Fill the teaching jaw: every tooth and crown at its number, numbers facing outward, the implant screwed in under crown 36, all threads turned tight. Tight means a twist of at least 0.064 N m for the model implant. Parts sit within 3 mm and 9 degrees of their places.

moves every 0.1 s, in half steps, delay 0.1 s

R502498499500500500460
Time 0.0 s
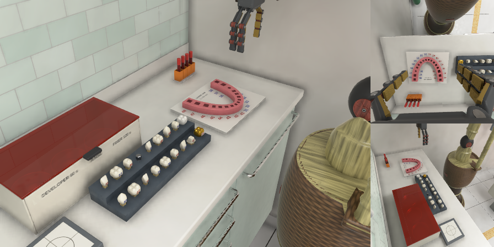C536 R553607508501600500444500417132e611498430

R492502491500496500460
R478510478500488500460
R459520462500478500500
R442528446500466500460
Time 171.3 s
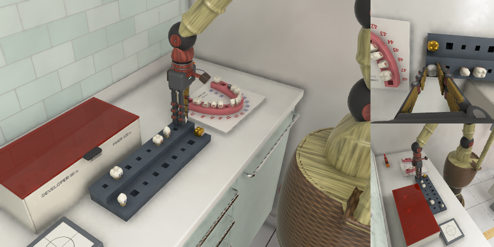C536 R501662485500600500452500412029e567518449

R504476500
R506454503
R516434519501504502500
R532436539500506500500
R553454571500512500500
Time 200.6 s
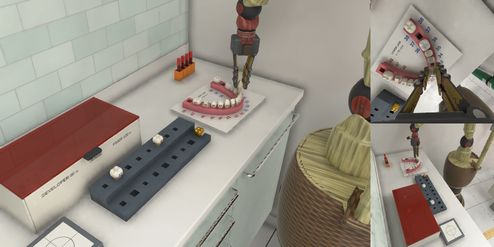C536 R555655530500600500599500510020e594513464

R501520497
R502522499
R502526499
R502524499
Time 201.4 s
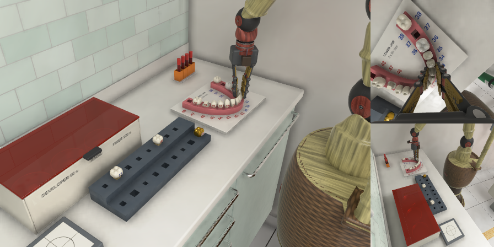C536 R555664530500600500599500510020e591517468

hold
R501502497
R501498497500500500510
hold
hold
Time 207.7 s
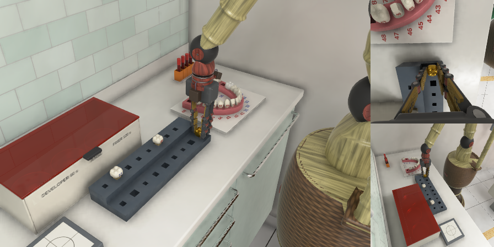C536 R516667475499600500581501442029e574515444

R506436522500540500500
R512428540499558498500
R513440562499572498500
R515456580500580500500
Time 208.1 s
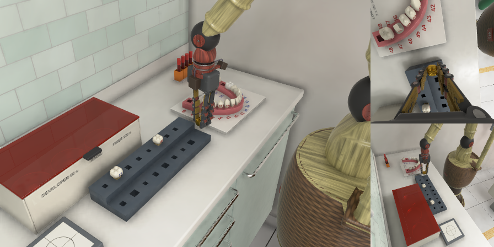C536 R517657479499600500564501423029e580511443

R516478590500584500500
R518488594500584500500
R521496594500580500500
R520498593502572499500
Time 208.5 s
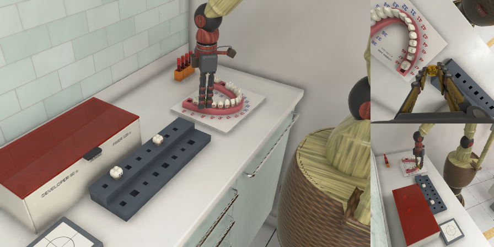C536 R520651496500600499511500401029e582511449

R518504582502556499500
R514510564502538499500
R510518536503518501500
R503522512503506501500
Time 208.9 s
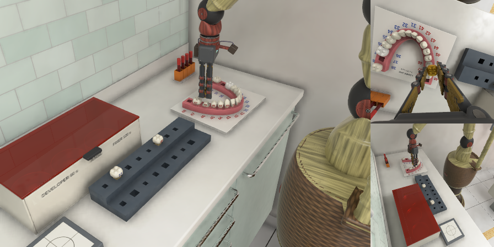C536 R523652513500600499470499405029e580514458

R502514499
hold
R502498496
hold
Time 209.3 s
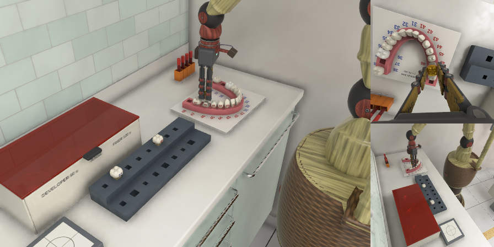C536 R524655515500600500467500406029e579515459

R502498499
hold
hold
hold
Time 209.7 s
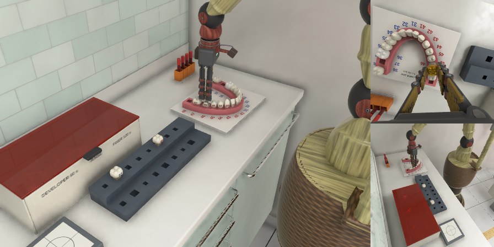C536 R524656515500600500467500406029e579515459

hold
hold
R502496496
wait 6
R501508502500498500500
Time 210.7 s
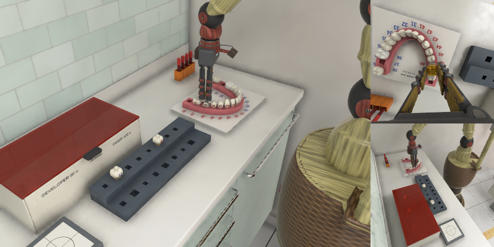C536 R524656514500600500467500406029e579515459

R501520502500496500500
R503520501
R502512499
R502506499
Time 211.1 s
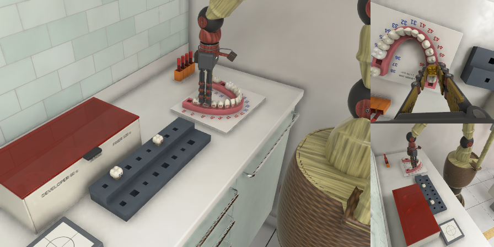C536 R524659515500600500469500405029e578517461

R502508499
R502512499
R502514499
R502512499
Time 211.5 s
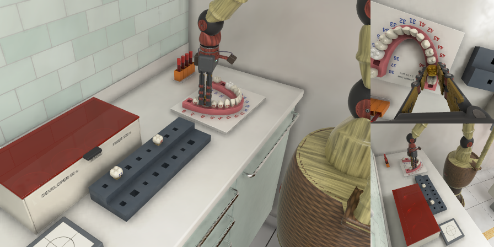C536 R524662515500600500469500405029e577518462

R502506499
hold
hold
R502500499
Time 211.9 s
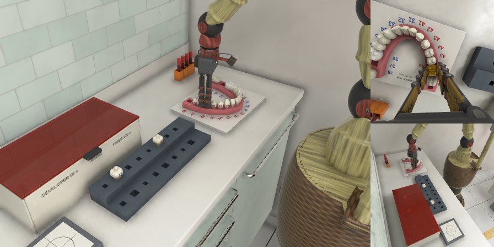C536 R524663515500600501469500405029e576519462

R502498499500500500510
hold
hold
hold
hold
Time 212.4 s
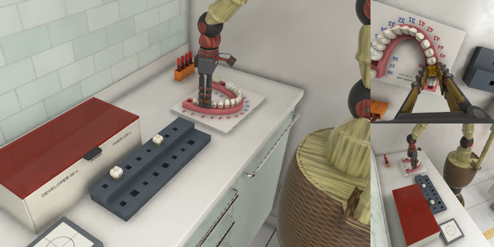C536 R523663515500600501469501405030e576519462

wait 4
R502496499
hold
hold
R502474499
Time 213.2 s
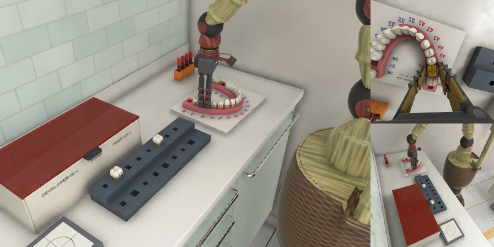C536 R523663515500600501469500405039e576519462

R500452496500498500500
R485436474500484500500
R467440445500466500503
R445456414500448500500
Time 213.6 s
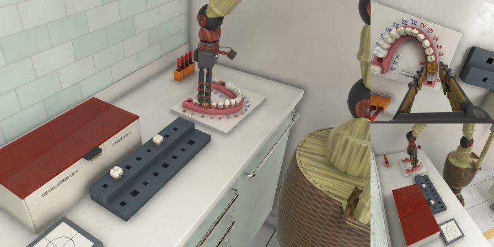C536 R522656513500600501473500404039e579515458

R430476397499436498500
R424492387499426498500
R424496387498422501500
R426496386498420501500
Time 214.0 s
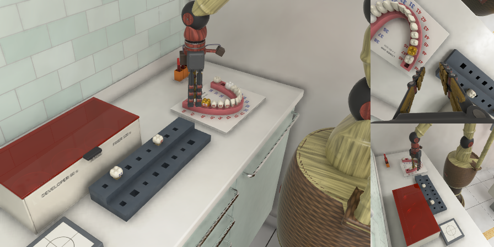C536 R509650494501600501515501401042e576513449

R427496388498422501500
R429498391498428501500
R433500398498438501500
R444500412498452501500
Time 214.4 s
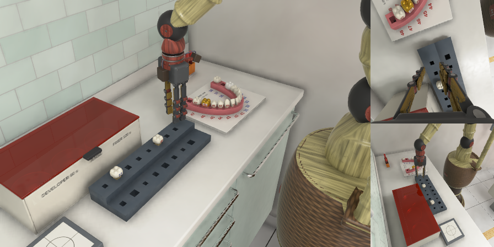C536 R493650471501600501564500423042e569514440

R457504430497466502500
R475514461497482502500
R491522485
R502518499
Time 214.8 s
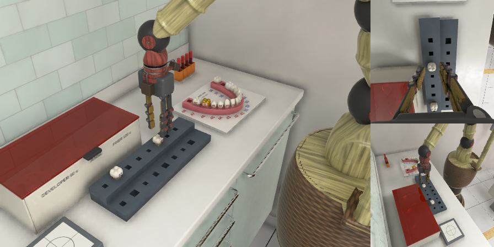C536 R483651456501600501582500442042e563516435

R503506501
hold
hold
hold
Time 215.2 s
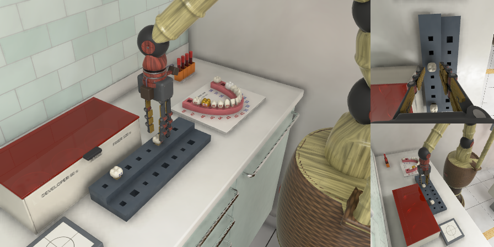C536 R483654456500600500582500442042e562517435

hold
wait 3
R504496502
hold
hold
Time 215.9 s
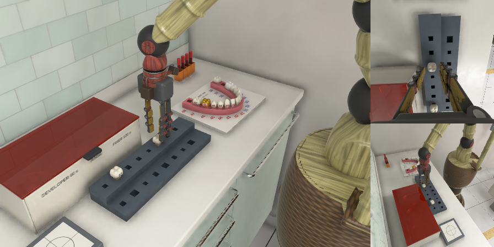C536 R483654456500600500582500442042e562517435

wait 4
R503510501
R503524501
R503532501
R501524502
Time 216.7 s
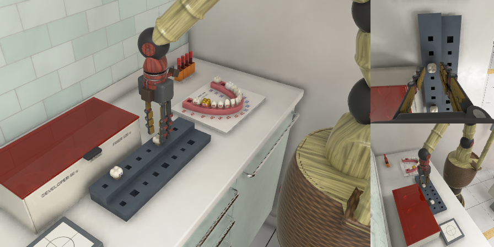C536 R483657456500600500582500442042e560518436

R503514501
hold
R504496500
R504494500500500500460
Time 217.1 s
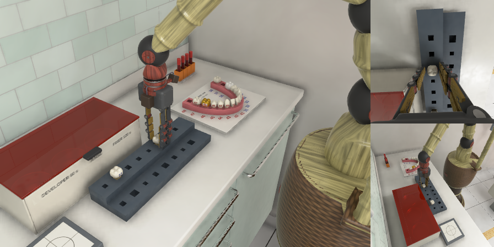C536 R483661457500600500582500442042e558520436

R503496501500500500460
R503498501500500500460
hold
R503496501501500502462
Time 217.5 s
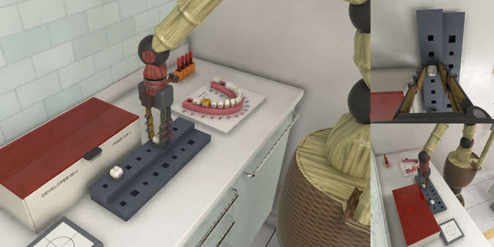C536 R483661457500600500582500442038e558520436

hold
R503496501500500500500
hold
hold
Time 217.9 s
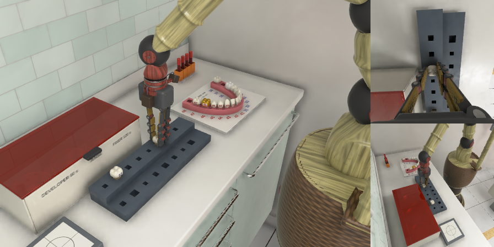C536 R483660457500600500582500442027e559520436

hold
hold
R504496500
hold
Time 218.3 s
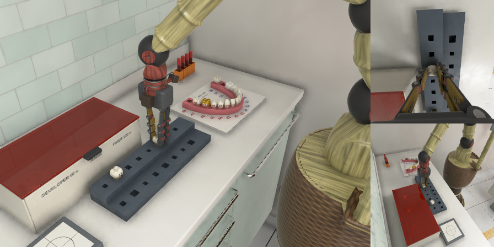C536 R483661457500600500582500442027e559520436

hold
hold
R503476501
R504456502500502500500
R508432514500512500500
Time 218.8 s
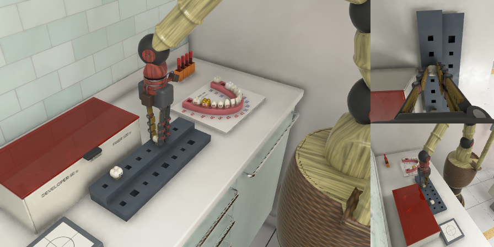C536 R483658457500600500582500442027e559520436

R517428532500528500500
R526438568500546500500
R539462598500562500500
R545482615500574500500
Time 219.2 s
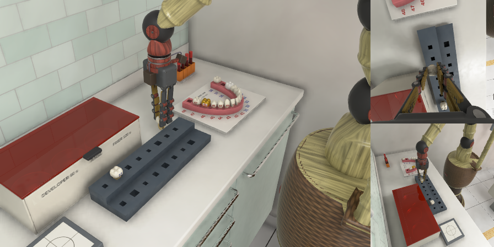C536 R488645469500600500561500421027e568514439

R546492617500582500500
R544496613500584500500
R545496611502586499500
R546496612502584499500
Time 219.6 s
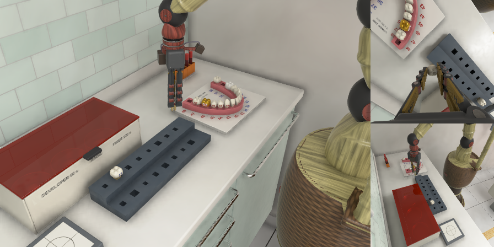C536 R496645489499600499514499401027e571514446

R547496614502582499500
R545498611502572499500
R539500602502560499500
R533506583502542499500
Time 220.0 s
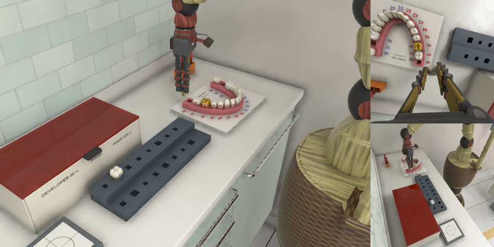C536 R504645512500600499461499408027e573516456

R525512562503528501500
R515520533503514501500
R506522510
R502514499
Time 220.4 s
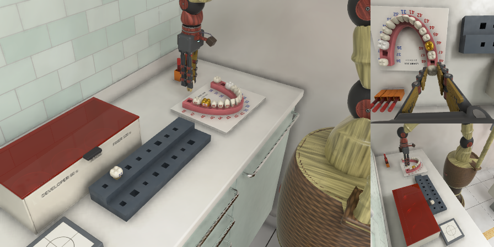C536 R509648523500600500445500417027e573519463

R501504497
hold
hold
hold
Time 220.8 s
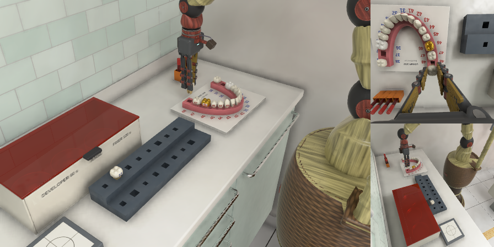C536 R509650523500600500445500416027e572519463

hold
hold
R501496497
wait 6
R503502498
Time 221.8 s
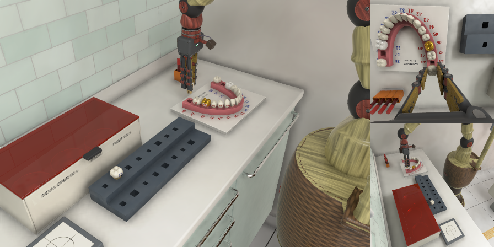C536 R508650522500600500445500416027e572519463

R503508498
R503516498
R502522499
R502526499
